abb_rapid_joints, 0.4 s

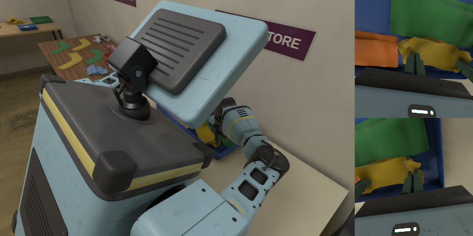R joints 105 0 -83 67 72 -86 72, 562 57 51, 8 6 -100, -10 -99 -7, 3. L joints 114 38 -96 87 88 -74 43, 578 198 51, 6 -11 -99, -12 -99 10, 3. Torso joints 385. Base. Camera -43 -326 714, 52 59 -62, 76 -65 2
T_ROB_R: MoveAbsJ [104.7,0.1,-82.5,66.9,71.5,-86.3,71.5], vmax, fine, tool0;
T_ROB_R: g_MoveTo 3.4;
T_ROB_L: MoveAbsJ [113.7,38.0,-96.0,87.4,87.9,-73.9,42.8], vmax, fine, tool0;
T_ROB_L: g_MoveTo 3.1;
Set_torso [384.8];
Set_base [0.0,0.0,0.0];

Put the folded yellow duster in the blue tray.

T_ROB_R: MoveAbsJ [104.6,-0.1,-82.8,66.8,71.6,-86.4,70.7], vmax, fine, tool0;
T_ROB_R: g_MoveTo 3.6;
T_ROB_L: MoveAbsJ [113.9,37.7,-96.5,88.1,87.1,-74.4,44.3], vmax, fine, tool0;
T_ROB_L: g_MoveTo 3.5;
Set_base [0.0,0.2,0.0];
